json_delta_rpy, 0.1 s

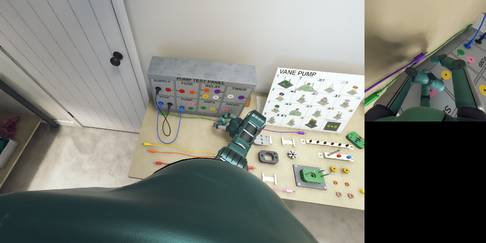R 574 -26 885, 36 68 -64, 30 57 77, 34, tips 0 29 107, 20 12 153, -20 12 152. Base. Head 18 61. Camera 93 21 1688, 47 16 -87, 32 -95 0

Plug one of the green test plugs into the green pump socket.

{"arm": {"position": {"x": -0.1, "y": 0.3, "z": -2.6}, "rotation": {"roll": -0.1, "pitch": 0.2, "yaw": 0.3}}}
